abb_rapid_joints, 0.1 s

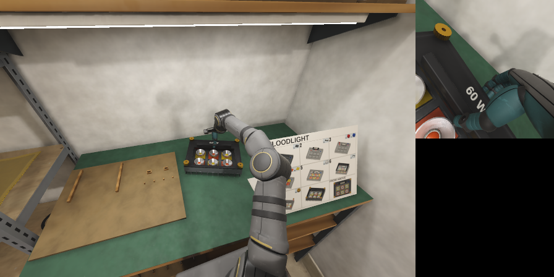R joints 40 56 54 60 -52 53 19, 645 -116 66, -12 2 -99, 98 -16 -12, 55, tips 29 2 103, 18 70 106, 3 68 105. Torso joints 494. Base. Camera 19 135 619, 75 -25 -62, -31 -95 0
MoveAbsJ [39.8,56.1,54.2,60.3,-52.2,53.1,18.8], vmax, fine, tool0;
g_MoveTo 54.7;
Set_thumb [28.8,1.5,103.4];
Set_index [17.6,70.0,105.6];
Set_middle [3.2,67.7,104.6];
Set_torso [494.5];
Set_base [0.0,0.0,0.0];

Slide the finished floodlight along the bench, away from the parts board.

MoveAbsJ [39.4,57.5,54.4,57.3,-51.8,54.7,16.6], vmax, fine, tool0;
g_MoveTo 39.6;
Set_thumb [16.7,44.8,94.2];
Set_index [16.6,49.8,102.6];
Set_middle [3.5,60.4,103.1];
Set_base [0.0,-0.1,0.0];
